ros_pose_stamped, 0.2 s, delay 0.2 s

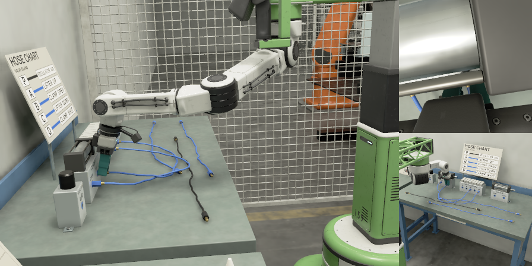R 945 118 53, 26 -2 -97, -8 -100 0, 15. Base. Camera 777 1366 503, -11 -96 -27, -99 13 -4
pose: {position: {x: 0.9447, y: 0.1177, z: 0.0535}, orientation: {x: 0.991, y: -0.039, z: 0.130, w: 0.004}}
gripper: {position: 0.0155}
base: {forward: 0.0000, left: 0.0000, turn_left: 0.000}

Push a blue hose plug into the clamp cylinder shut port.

pose: {position: {x: 0.9460, y: 0.1181, z: 0.0531}, orientation: {x: 0.991, y: -0.039, z: 0.130, w: 0.004}}
gripper: {position: 0.0315}
base: {forward: -0.0003, left: 0.0000, turn_left: 0.000}
